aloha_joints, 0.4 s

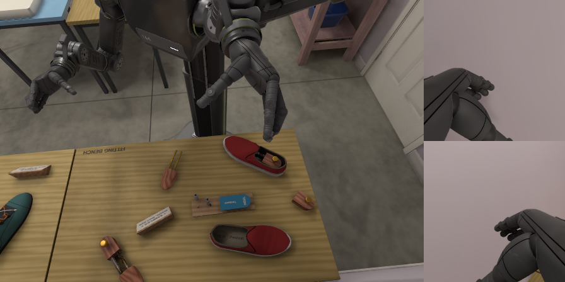R joints 10 20 -15 140 18 -47 92, 481 -70 456, 43 90 -4, 89 -42 15, 81, tips 13 -10 103, 18 89 104, 3 90 105, -11 90 102, -24 88 86. L joints 35 123 -6 134 -124 73 -15, 428 429 659, 96 1 -27, 2 -100 1, 81, tips 13 10 103, 18 -89 104, 3 -89 105, -11 -90 102, -24 -88 86. Torso joints 853. Base. Camera 599 507 918, -41 -28 -87, -52 85 -4
[0.608, 2.150, -0.110, 2.344, -2.170, 1.268, -0.266, 1.00, 0.013, 0.010, 0.103, 0.018, -0.089, 0.104, 0.003, -0.089, 0.105, -0.011, -0.090, 0.102, -0.024, -0.088, 0.086, 0.173, 0.350, -0.256, 2.440, 0.318, -0.822, 1.608, 1.00, 0.013, -0.010, 0.103, 0.018, 0.089, 0.104, 0.003, 0.090, 0.105, -0.011, 0.090, 0.102, -0.024, 0.088, 0.086, 0.853, 0.000, 0.000, 0.000]

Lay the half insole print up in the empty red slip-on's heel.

[0.600, 2.148, -0.107, 2.340, -2.173, 1.267, -0.265, 1.00, 0.013, 0.010, 0.103, 0.018, -0.089, 0.104, 0.003, -0.089, 0.105, -0.011, -0.090, 0.102, -0.024, -0.088, 0.086, 0.177, 0.348, -0.258, 2.435, 0.317, -0.822, 1.608, 1.00, 0.013, -0.010, 0.103, 0.018, 0.089, 0.104, 0.003, 0.090, 0.105, -0.011, 0.090, 0.102, -0.024, 0.088, 0.086, 0.853, -0.060, 0.066, -0.229]
